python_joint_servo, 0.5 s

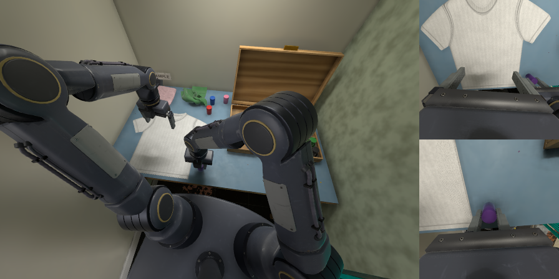R joints -57 58 -4 99 -13 40 57, 301 146 41, 0 0 -100, 15 -99 0, 31. L joints 14 11 -2 107 -22 58 -5, 389 353 174, 0 0 -100, 0 -100 0, 110. Torso joints 465. Base. Head 17 57. Camera 39 23 706, 52 16 -84, 29 -96 0
right.servo_j([-0.992, 1.020, -0.068, 1.732, -0.229, 0.692, 0.992])
right.gripper.move(0.031)
left.servo_j([0.243, 0.194, -0.038, 1.867, -0.389, 1.016, -0.084])
left.gripper.move(0.110)
torso.move(0.465)
base.move(0.000, 0.000, 0.000)
head.move(0.298, 0.995)

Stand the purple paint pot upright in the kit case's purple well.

right.servo_j([-0.996, 0.981, -0.062, 1.728, -0.223, 0.737, 0.988])
right.gripper.move(0.027)
